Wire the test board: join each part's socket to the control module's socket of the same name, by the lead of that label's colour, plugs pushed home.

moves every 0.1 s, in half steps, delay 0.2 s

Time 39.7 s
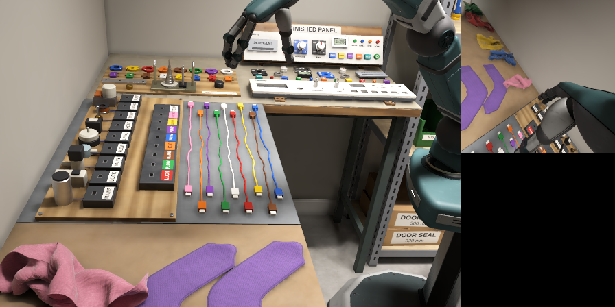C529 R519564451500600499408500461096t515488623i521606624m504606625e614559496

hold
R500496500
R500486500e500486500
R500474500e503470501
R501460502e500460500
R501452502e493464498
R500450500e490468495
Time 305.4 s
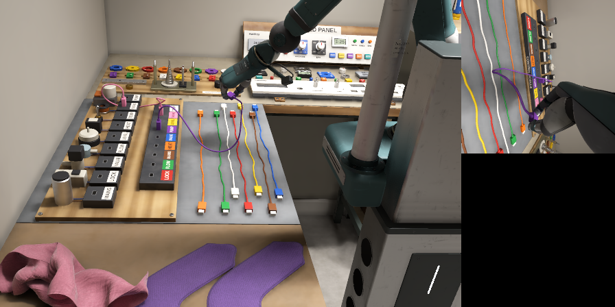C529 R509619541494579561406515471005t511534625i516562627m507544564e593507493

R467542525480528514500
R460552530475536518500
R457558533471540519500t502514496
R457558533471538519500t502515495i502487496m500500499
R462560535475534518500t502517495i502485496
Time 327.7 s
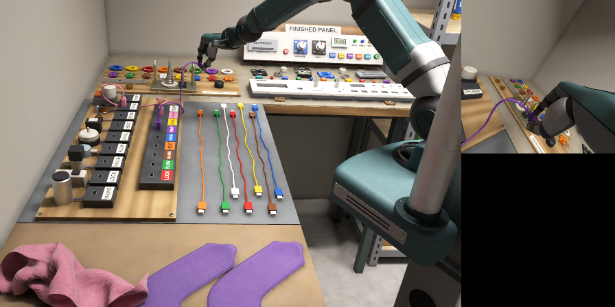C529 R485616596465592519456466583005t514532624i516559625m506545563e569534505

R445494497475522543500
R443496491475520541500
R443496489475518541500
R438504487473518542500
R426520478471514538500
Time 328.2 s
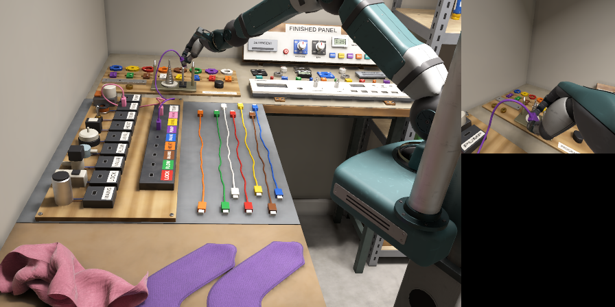C529 R468613597433574509489478597005t515532624i516559625m506545563e562543508

R416534469474510535500
R414548463479504529500
R417558465484500521500
R425564476491498512500
R435566486496496506500
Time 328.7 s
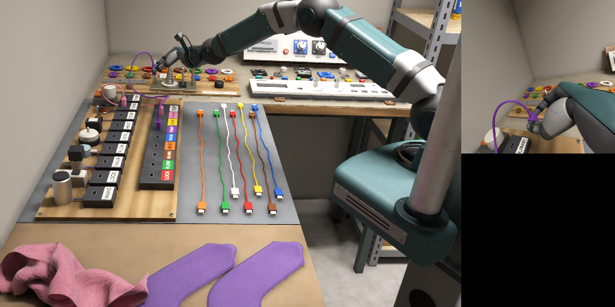C529 R446623589415553500500499600005t515532624i516559625m506545563e551559508

R448552491499496503500
R461534497501496502500t503514496
R472518500t503512497i502489496
R476508498t502507498i501493498
R482502498499498503500t501506499i501494499
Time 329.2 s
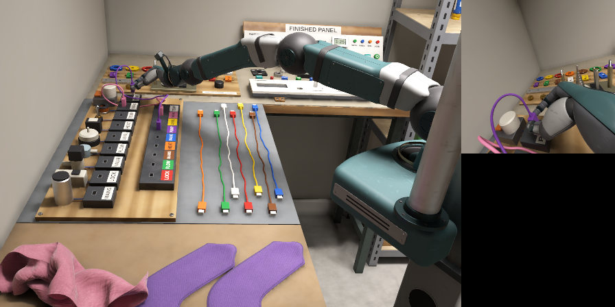C529 R433634586414551496496501600005t515532624i516559625m506545563e545577508

R487500499m500500501
R494500500i501493498
R498500501500500500500
hold
hold
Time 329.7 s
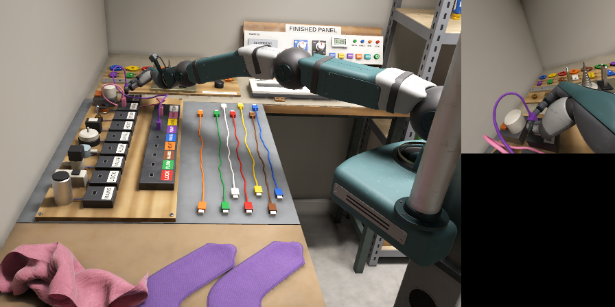C529 R429635586413550495496501600006t516531624i516560626m507545563e544586507

R501504504506500504500
R502508506509500507500
R501508504
R501506502
R500504500
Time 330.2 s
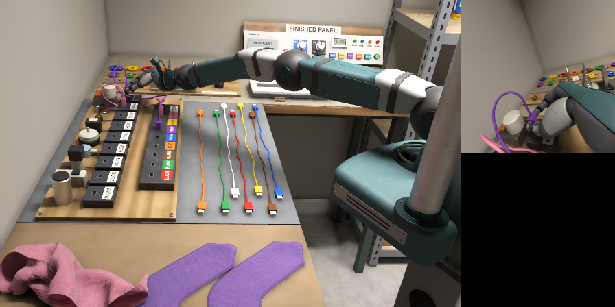C529 R429636587412547497496498600006t516531624i516560626m507545564e544588507

R500504500
R500502500
R500504500501500497500
hold
R500504500
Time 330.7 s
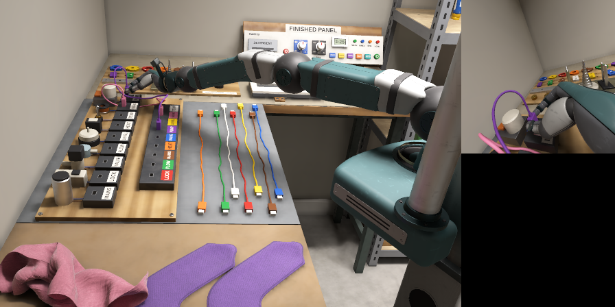C529 R429637587412548497495497600006t516531624i516560626m507545564e544589508

R499504498499500498500t499508498i501492498
Rt499510497i501491497
Rt500511497i502489497
Rt500512497i502488496m500500499
R500504500t500515495i502484494
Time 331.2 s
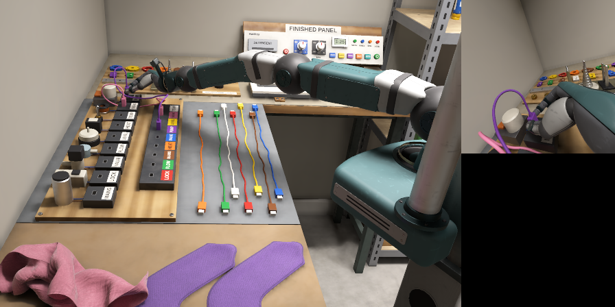C529 R429637587413548497495497600006t516532624i516560626m507545564e544590507

R500506500t500516495i502483494
hold
R498508501i503484494
R497510499
R500512500
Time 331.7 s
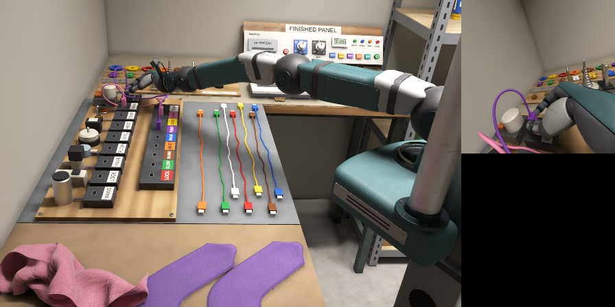C529 R429637587413548497495497600005t516532624i516559626m507545563e544591507

hold
R502514499
R499514498
R499514498
R500514500
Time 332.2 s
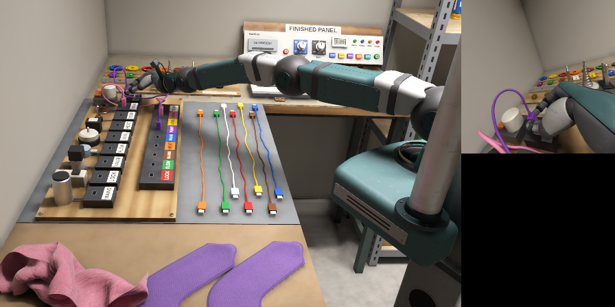C529 R429638587412548497495497600005t517532624i516559625m507545563e544591507

hold
hold
Rt499518494i503482493
R501514502t499520493i503481492
R500514500
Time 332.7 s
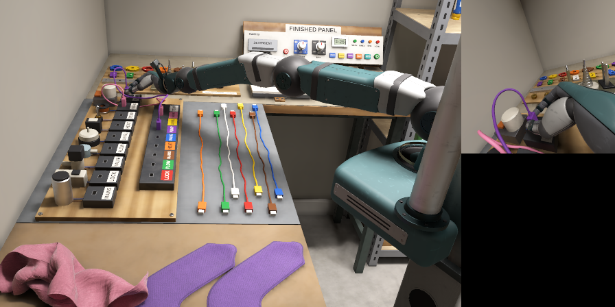C529 R429638587412548497495497600005t517532624i517559625m507545563e544591507

R501512497
R502512499i501481492
R501512502
R500512500
R499512496
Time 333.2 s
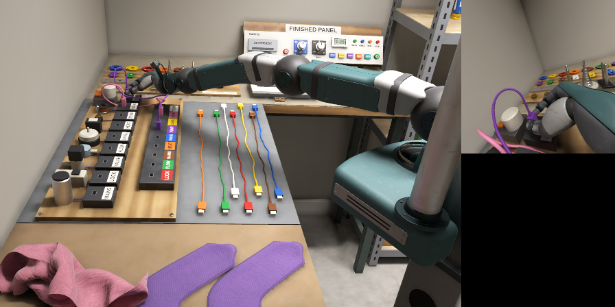C529 R429638587412548497495497600005t517532624i516559625m507545563e544591507

R499512498
hold
hold
hold
R500506500t499510497i502490497
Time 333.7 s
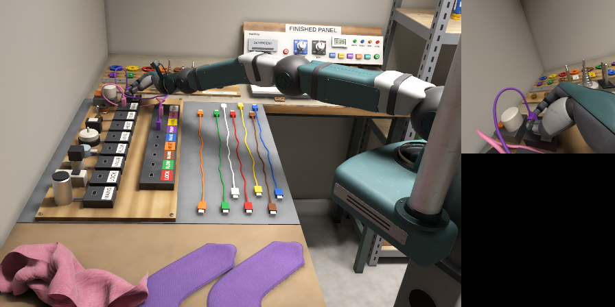C529 R429638587412548497495497600005t517532624i516559625m507545563e544591507

R501498502t501500500i500499500
Rt500498500i500502500
Rt500496500i499504500
Rt499495500i499506500m500500502
R500498500i500506500m500497504
R500490500t499499500i500503500m500499507
